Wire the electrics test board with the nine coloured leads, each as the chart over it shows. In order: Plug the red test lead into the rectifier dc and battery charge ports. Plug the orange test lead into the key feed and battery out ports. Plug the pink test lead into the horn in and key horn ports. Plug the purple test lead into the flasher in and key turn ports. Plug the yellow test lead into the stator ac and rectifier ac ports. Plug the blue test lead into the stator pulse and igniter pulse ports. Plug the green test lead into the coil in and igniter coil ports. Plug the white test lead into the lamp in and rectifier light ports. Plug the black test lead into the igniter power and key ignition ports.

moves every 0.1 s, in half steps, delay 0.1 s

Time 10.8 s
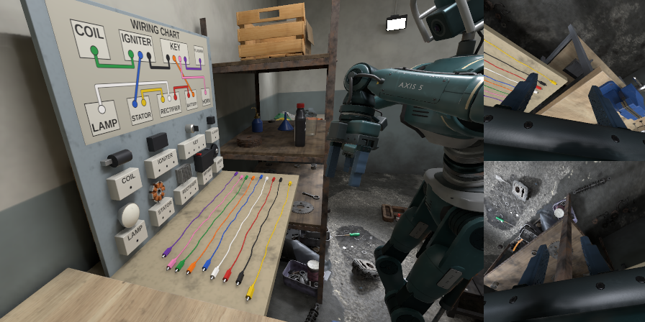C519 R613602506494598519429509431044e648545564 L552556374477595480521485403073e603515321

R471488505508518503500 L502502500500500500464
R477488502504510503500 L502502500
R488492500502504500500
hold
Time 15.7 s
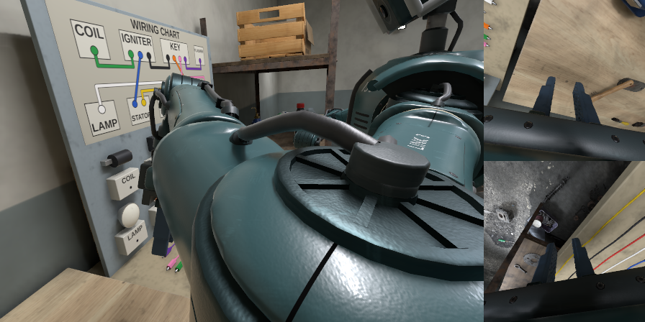C519 R544600447500597525410511458024e589545494 L465557326474595485503485401028e504515265

B516507500
hold
hold
hold
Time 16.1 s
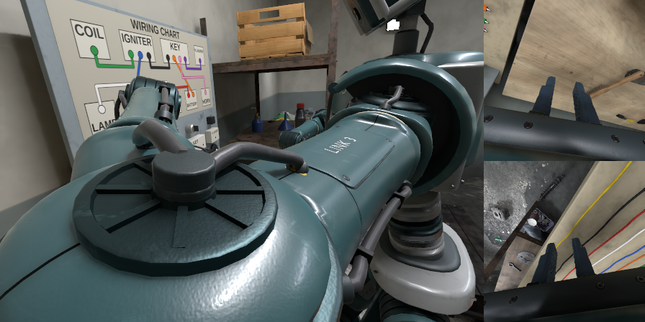C519 R535600448500597525410511458024e580545495 L456557327474595485503485401028e495515266

hold
hold
hold
hold
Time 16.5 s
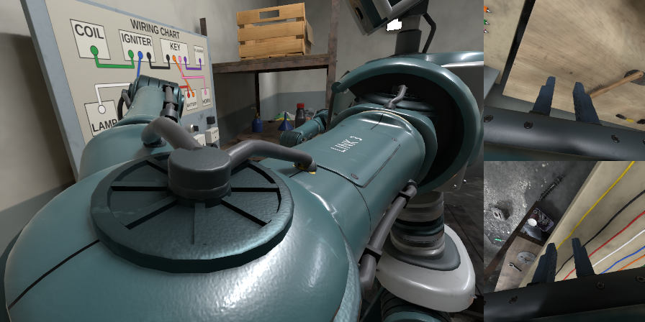C519 R535600448499597525410510458024e581545495 L457556327474595485503485401028e496515266

R498498510502504500500 L503506507500496502500
R498498524504508501500 L506516515500492502500
R494494548508512503500 L511532530501488504500
R493492568512518504500 L517544545501482508500
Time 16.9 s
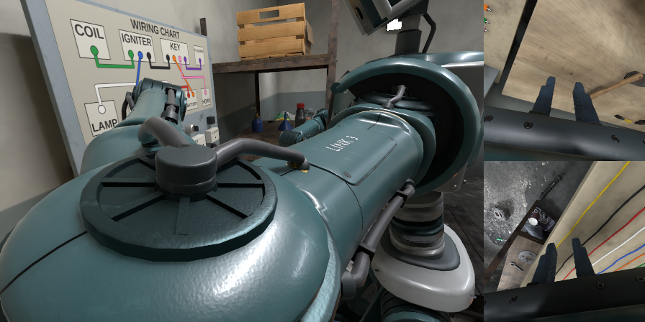C519 R535599450500596526409511460024e581544495 L457558328473595484506485401028e494515267

R492490586513526504500 L523558557500474512500
R490488598515530505500 L526568563500470514500
R491488604517532505500 L528574565502468514500
R491490604517532505500 L530576564502468514500
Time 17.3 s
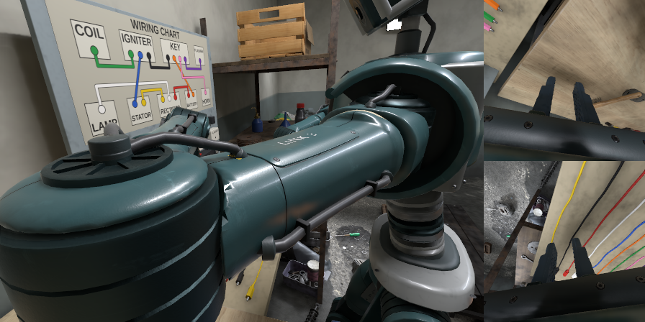C519 R533597470503593536402510481024e590539499 L462571341468592478527486405028e481518281

R493492602517530507500 L531576560501468516500e447528591
R493492602517530507500 L533576558501468516500
R496496601517532505500 L537570559501468516500
R496500599517532505500 L543562562501468516500
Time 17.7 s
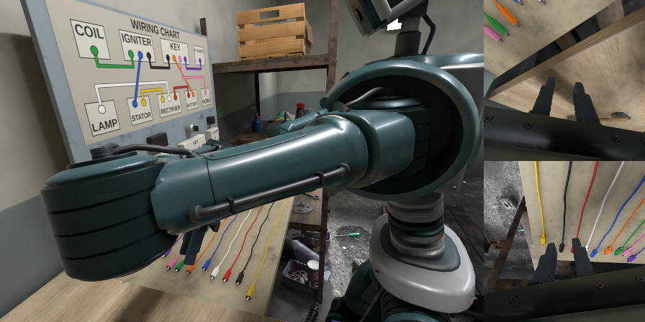C519 R532595489507589545400507502024e593537500 L468586352464589471547490412028e473523296

R498506597517530505500 L550550565499470518500
R499514593515528507500 L558542564499472518500
R498536571512522504500 L552544551500478514500
R499552544508514503500 L539550535501486508500e510540562
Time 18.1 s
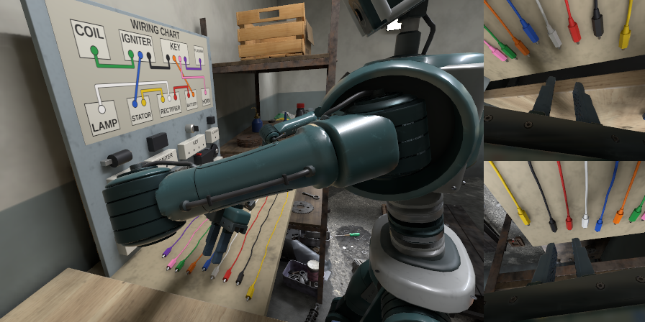C519 R531596510515584553403502525024e594536500 L478597366460583462566497425028e469535320

R499546520504506501500 L520544515501494504500
R499530506 L509530506
R500516500 L504514501
hold
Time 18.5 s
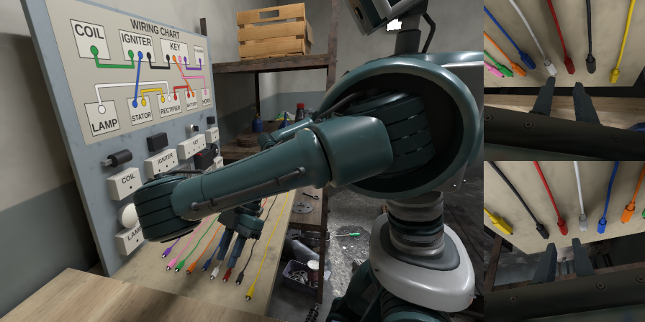C519 R531606516518582554405500531024e592540499 L483606370459582459571500429028e471542330

R500500500
hold
L500502500
R500506500 L500506500
R498514500 L500514500
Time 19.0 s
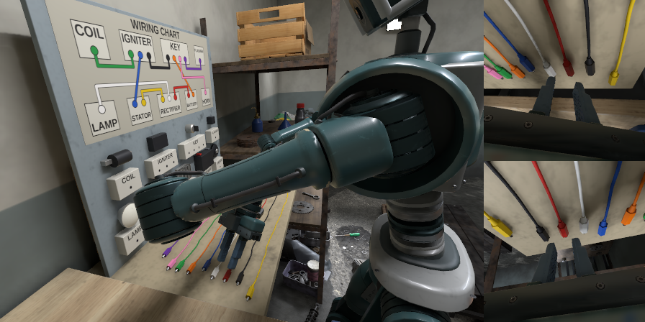C519 R531606517518582554405500531024e592540499 L484606370459582460570500429028e471542329

R498526500 L498526498
R498532500 L498534498
R498528500 L500530498
R496520499 L500522500
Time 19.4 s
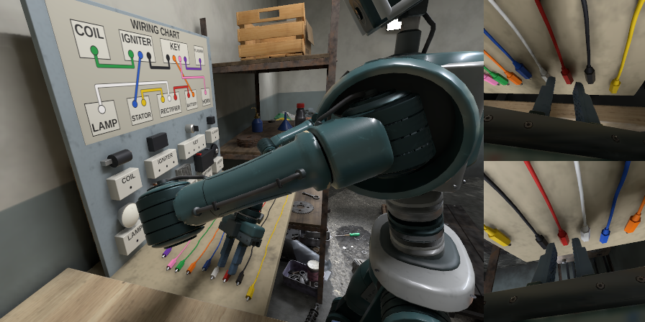C519 R531611517518582554405500531024e591542498 L483612370459582459570500429028e472545329

hold
hold
L500500500
R500500500500500500476 L500500500500500500472
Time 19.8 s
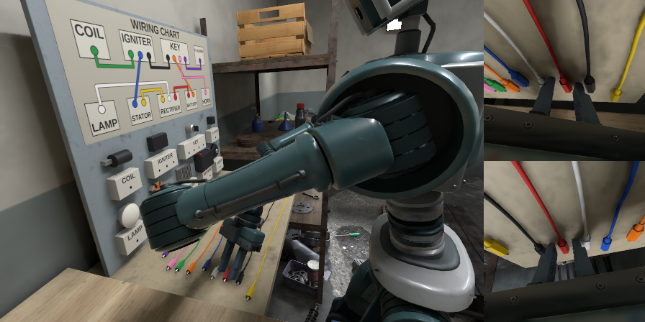C519 R530613517518582554405500531024e590543498 L483614370459582460570500429028e472546330

hold
hold
hold
hold
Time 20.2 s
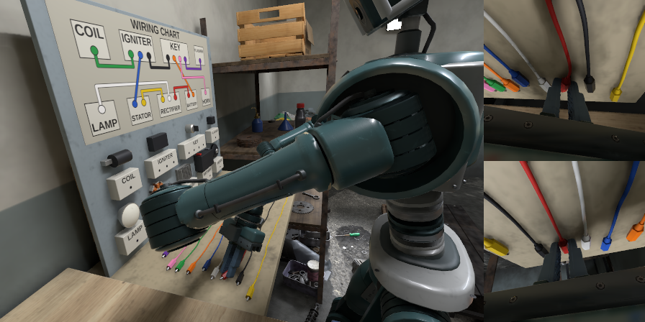C519 R530613516518582554405500531013e590543498 L483614370459582460570500429012e472546330

hold
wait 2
R500488498 L500492500
R499476496500498502500 L500482502
R485464491500490502500 L498468514502504500500
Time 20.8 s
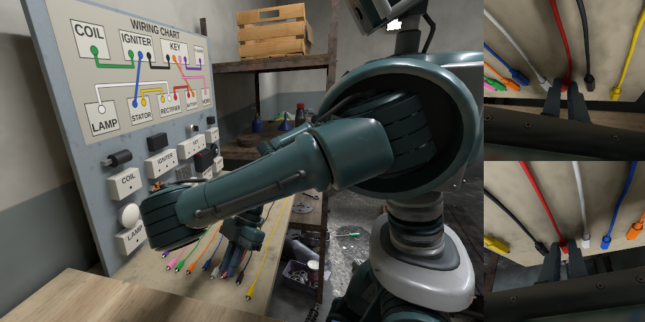C519 R530612516518582554405500531013e590543498 L483613370459582460570500429011e472546330

R472458487500480502500 L493458527506508501500e492474513
R460468483497472504500 L486464548510516502500e492472521
R454482482497466504500 L479476565513522504500e496478526
R450490482497464506500 L477484575515526505500e498482526
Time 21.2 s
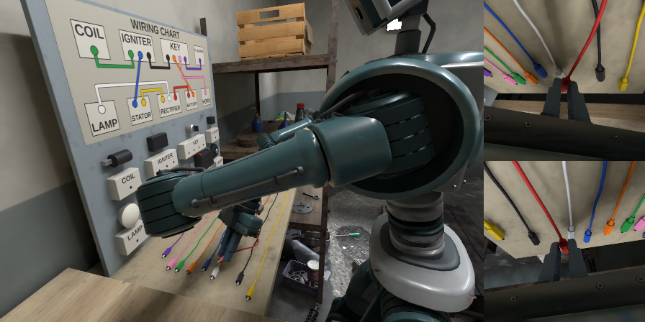C519 R524605513507583556401498516013e591540499 L481606378455583467564504423011e471541332

R450492482497462506500 L477488577517526505500e498484524
R450492482497462506500 L479490580517528505500e498486522
R450490484499462506500 L480490582517528505500e500486524
R450490484499462506500 L482488582517528505500
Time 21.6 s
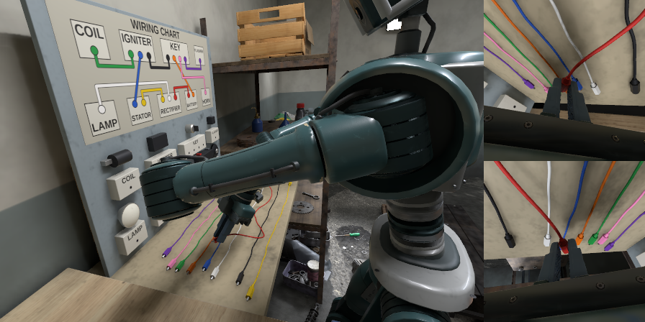C519 R513603509489584554401495488013e590538499 L476603394448584487548516414011e471538337

R450492484497462504500 L484488585518528503500
R450492484497462504500 L488490587518528503500
R450492486497462506500 L489490589517528505500e504492527
R450494484497464506500 L491490592517526505500e505492529
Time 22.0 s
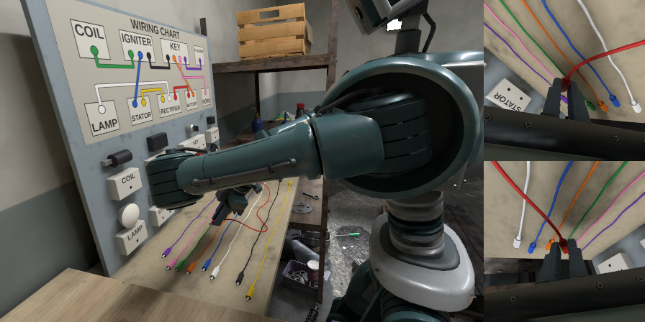C519 R503601506472584547408492461013e589537499 L473601412445583508529528409011e471536343

R450494482497464506500 L493492594517526505500e507496530
R453496480497462504500 L492496596518528503500e509502530
R453498478497462504500 L490498596518528503500e511506530
R453500478497462506500 L488498597517528505500e513508531
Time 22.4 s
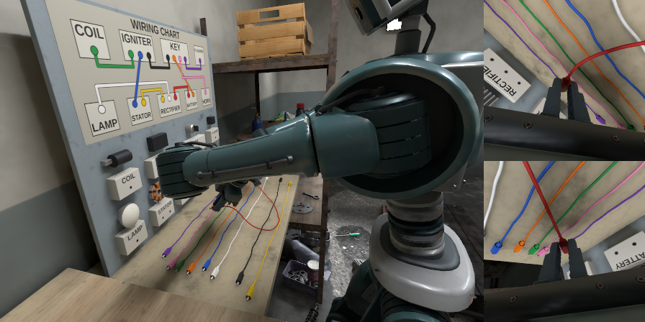C519 R492600502458583536423488438013e587537499 L471600433446579529510540409011e473535350

R453500476497462506500 L488502595517528505500e515508533
R456502474497462506500 L488504597518528503500e517510533
R456502472497464506500 L484504597518528503500e518510535
R454504472497464504500 L476506593515526505500e522510538
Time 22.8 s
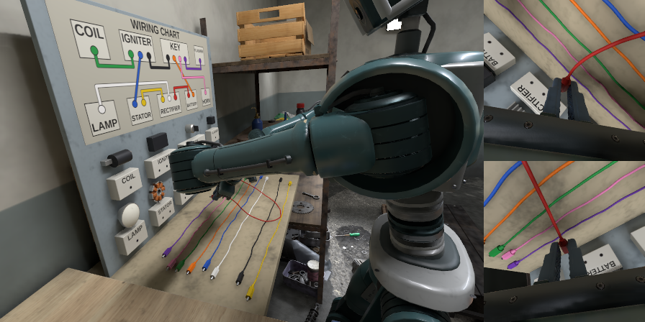C519 R482600497447582521443484419013e584536498 L468600453452573549490551415011e476537357

R449504475497464504500 L470506584513522504500e524514536
R440504482497468504500 L461506563510516502500e519508530
R435502491499474504500 L455504541506508501500e516502525
R447500499500484502500 L462500522504504501500e510498516
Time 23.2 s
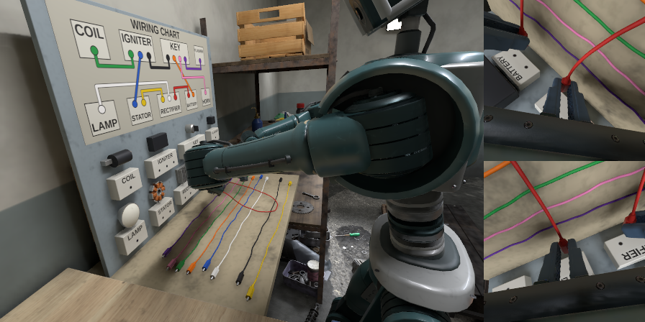C519 R469601492441581505467482408013e574537495 L460601470458567562477558422011e482539366

R465500504 L476500510
R485500504 L489500502
R496500501 L496500501
hold
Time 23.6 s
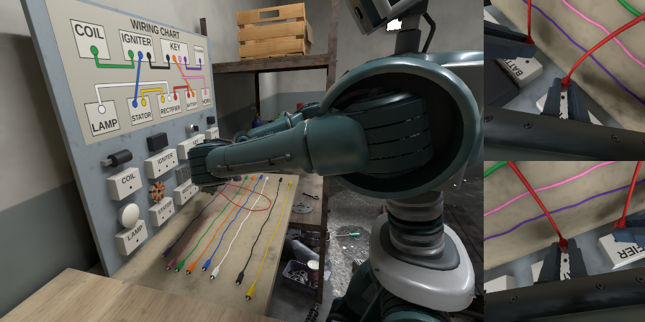C519 R464600493441580504469481407013e570538493 L457601471459566563476558422011e482539367

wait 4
R502502500
hold
hold
hold
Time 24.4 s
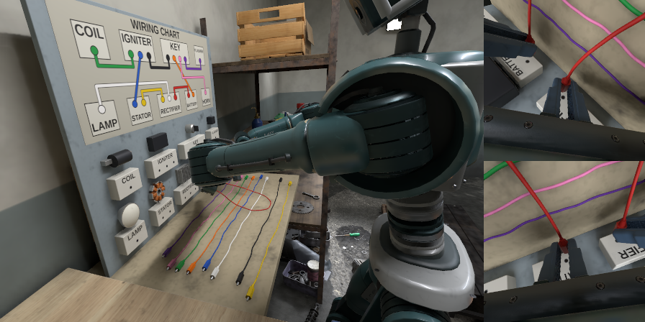C519 R464601493441580504469481407013e570538493 L457601472459566563476558422011e482539367

R495494507 L492500497
R490490514 L485500493
R485490516 L481500495
R486494512 L482498499
R485498508 L484498501
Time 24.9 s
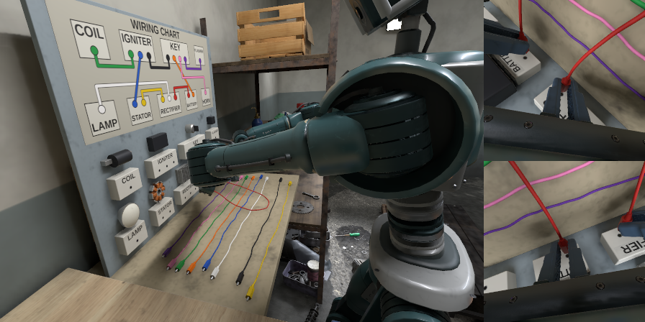C519 R462599496441580504469481407013e568537492 L454601471459566563476558422011e482539366

R483500505 L483500505
R479500507500500502500 L479502505
R476498508502500502500 L475502504500498502500
R472498510501500504500 L469502503
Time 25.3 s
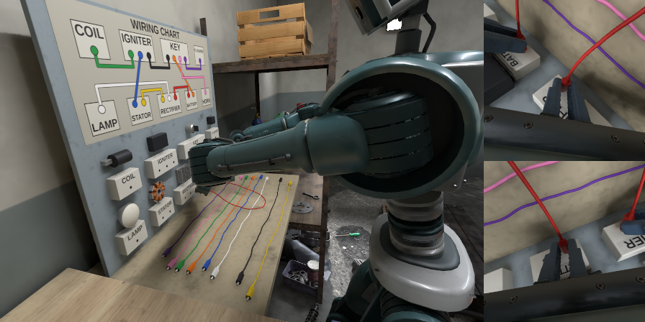C519 R459599497441580503469481407013e564538490 L451601471459566563476558422011e483539368

R468498511 L465504504
R474498510 L467504503
hold
hold
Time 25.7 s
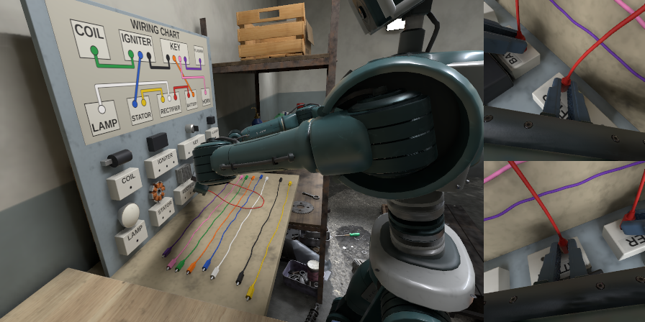C519 R458599497441581503470481407013e562538488 L449601472460567563476558422011e484539369

R487498506 L484502499
R493498503501502504500 L492502501
R500498500 L498500500500498500500
R502498498502500502500 L500500500
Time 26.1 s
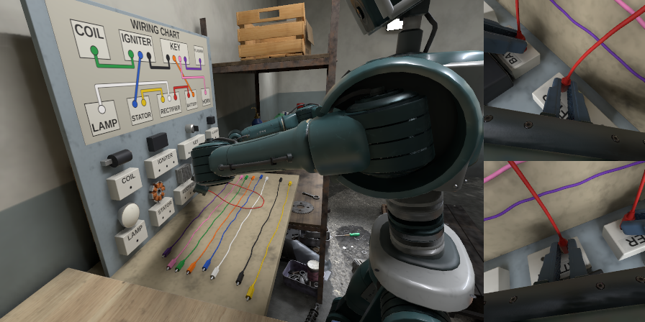C519 R458599497441581503470481407013e563538489 L449601472459566563476558422011e483539368

L500500498
hold
hold
hold
R502498498
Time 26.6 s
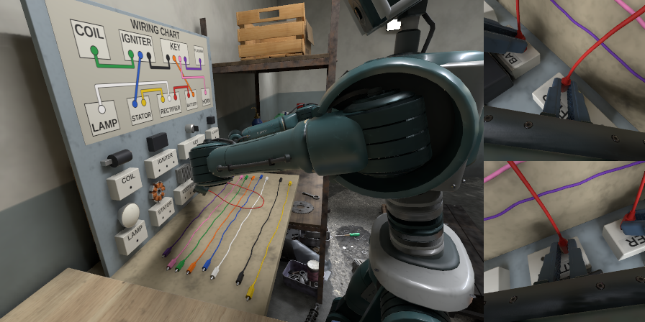C519 R458599497440580504470482406013e564538490 L449601472459566563476558422011e483539368

R502498498500500500510 L500500498500500500511
R502498498500500500509
hold
hold
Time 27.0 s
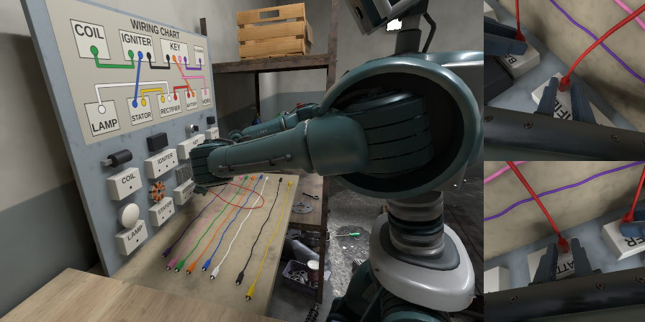C519 R458599497440580504470482406022e564538490 L449601472459566563476558422022e483539368

R504498501 L504496499e496490501
R512488500 L508486489
R524476504500506500500 L511478471498494500500
R537468508500514498500 L513474447494486497500
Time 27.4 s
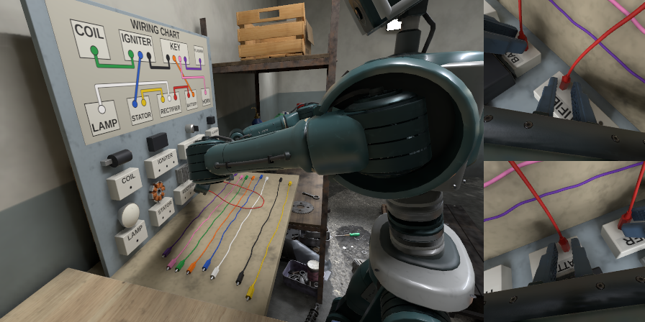C519 R460597497440580504469482407022e565537491 L450599470459566562476558422022e482537367

R542472513501524496500 L511476431489478494500
R544486517503532496500 L503484421485472491500e475478466
R539496521503536496500 L499494421483468491503e481476468
R537500522503538494500 L495498420483466491500e485482477
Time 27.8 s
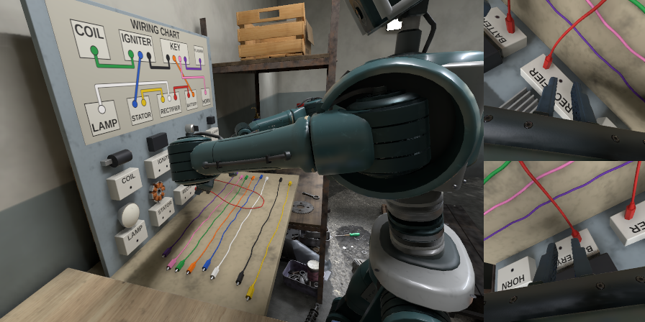C519 R469593500444581516452483414022e572533495 L452595455452573549493552415022e476533358

R537498522503538494503 L497500418483464491500e488486476
R537498520503538496500 L497500418483464491500e489488478
R537500522503538496500 L499502419481464491500e492492485
R537500524501538494500 L501504421481464491500e494494487
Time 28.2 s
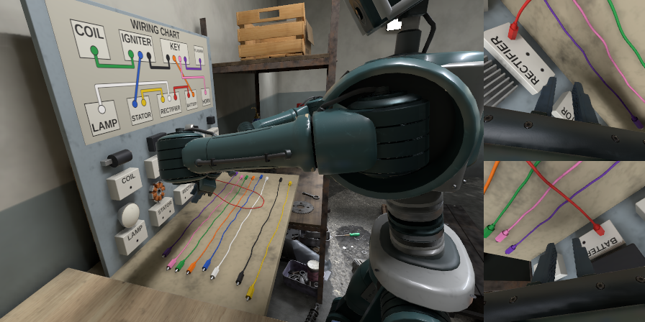C519 R477592505453582532430487430025e575532497 L452595438447580527518542411025e473530353

R537502524501536494500 L501506421483464491500e494494487
R537502524503536496500 L501508421483464491500e494496485
R537502524503538494500 L503508423483464491500e495498483
R535502524503538494500 L506510424485464493500
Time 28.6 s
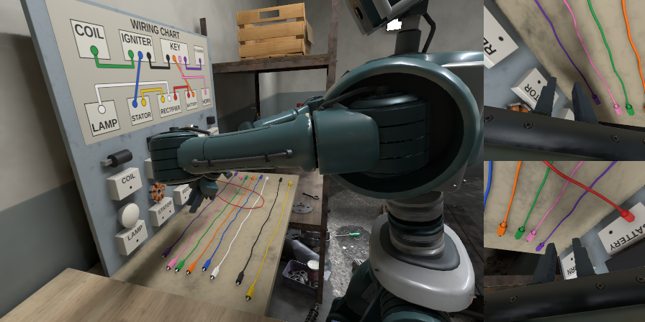C519 R485593511468583545411491455025e576532497 L452596420449586500546528416025e471529348

R532502526503536494500 L508510426485464493500
R534504526503536496500 L510508429485464493500
R534504526503538496500 L509504431485464493500
R535504524503538494500 L511502431485464493500
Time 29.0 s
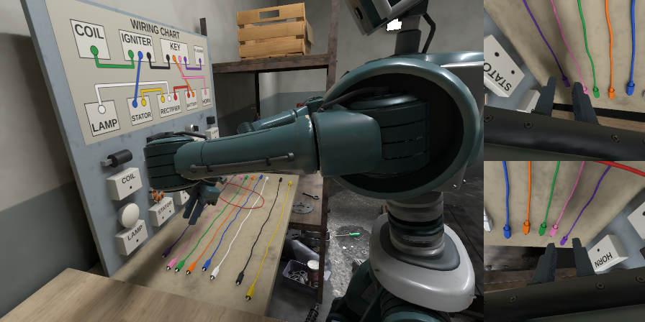C519 R492593515482583552403493477025e575532496 L454597406455587481566518427025e470530345

R535502524501538494500 L509500431485464493500e496500485
R535502524501536494500 L511500433485464493500e496498485
R537506524503536494500 L511498433485462495500
R537512522503536494500 L513500433485462495500
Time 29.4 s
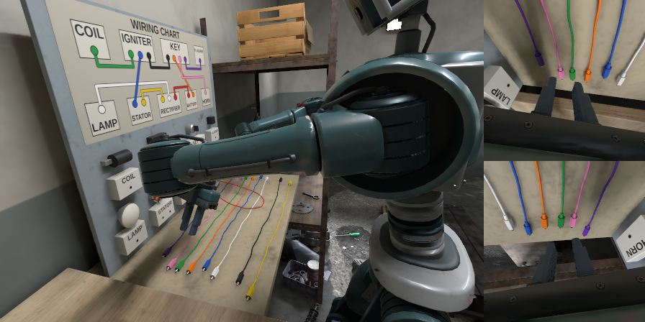C519 R499594520500583556400497504025e573533495 L456597391466586461583508445025e470530342

R533524522503534496500 L512510437487466496500
R527540519503530496500 L511530447489472494500
R518548513500520498500 L508540463490480496500
R509540506500510498500 L503536482494488499500
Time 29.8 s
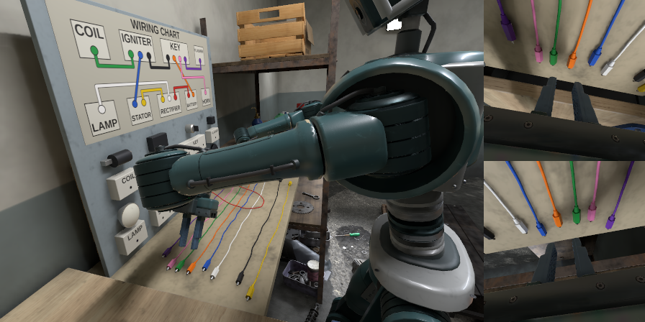C519 R506602525516582555404500529025e570537493 L459602378481582446594500467025e470535337

R504524503 L503524494
L502512498
hold
hold
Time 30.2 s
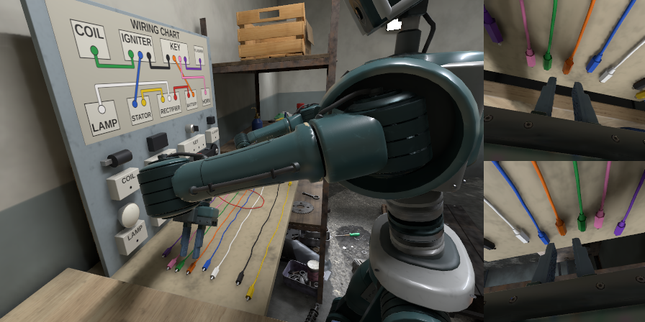C519 R506605525518582555405500530025e569538492 L459606378482582445595500469025e470537337

hold
hold
hold
R498498500
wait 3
R500508500 L500508500
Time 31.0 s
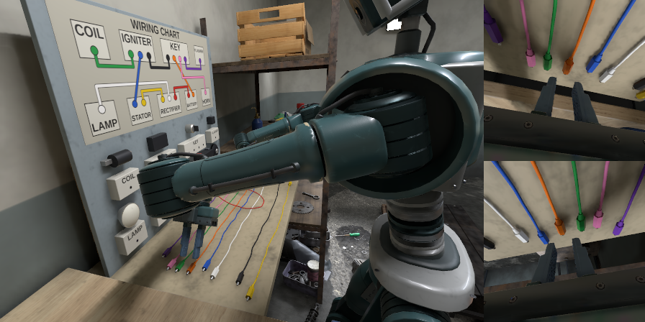C519 R506604525517582555405500530025e569538492 L459606378482582445595500469025e470537337

R500516498 L500516500
R502528498 L500530498
R502536500 L500536498
R502532502 L502532498
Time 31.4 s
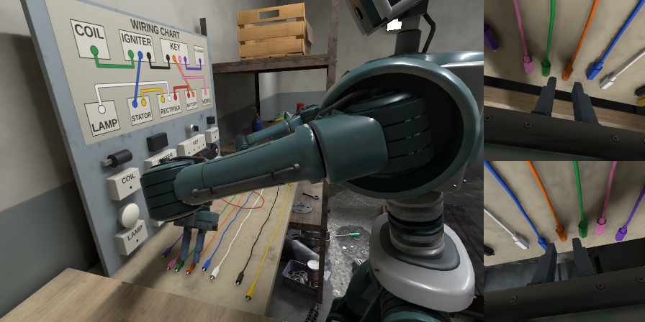C519 R506610525518582555405500530025e568541491 L459611377482582445595500469025e471540338

R500522500 L500522500
R500510500 L500512500e500496500
hold
hold
